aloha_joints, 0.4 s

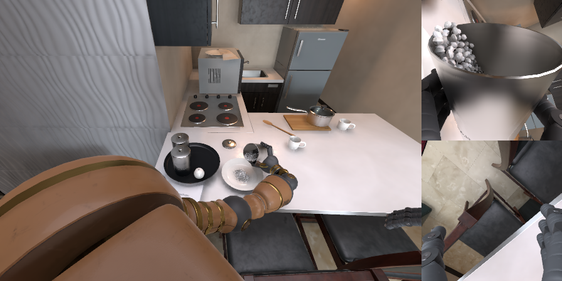R joints 53 0 62 0 -115 -90, 700 -237 1113, 0 0 -100, 0 100 0, 126, tips 0 -75 145, 23 74 147, 0 74 147, -23 74 147. L joints 41 -8 35 86 70 75, 751 352 1033, 43 90 -12, 46 -10 88, 85, tips 0 51 145, 23 -48 147, 0 -51 147, -23 -52 147. Torso joints 908. Camera 112 62 1643, 54 56 -63, 72 -70 0
[0.720, -0.142, 0.605, 1.507, 1.226, 1.304, 0.67, 0.000, 0.051, 0.145, 0.023, -0.048, 0.147, 0.000, -0.051, 0.147, -0.023, -0.052, 0.147, 0.930, 0.000, 1.078, 0.000, -2.009, -1.571, 1.00, 0.000, -0.075, 0.145, 0.023, 0.074, 0.147, 0.000, 0.074, 0.147, -0.023, 0.074, 0.147, 0.908]

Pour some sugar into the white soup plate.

[0.645, -0.095, 0.839, 1.660, 1.366, 0.899, 0.56, 0.000, 0.022, 0.142, 0.023, -0.029, 0.146, 0.000, -0.029, 0.146, -0.023, -0.030, 0.146, 0.928, 0.001, 1.083, 0.001, -2.011, -1.571, 1.00, 0.000, -0.075, 0.145, 0.023, 0.074, 0.147, 0.000, 0.074, 0.147, -0.023, 0.074, 0.147, 0.908]
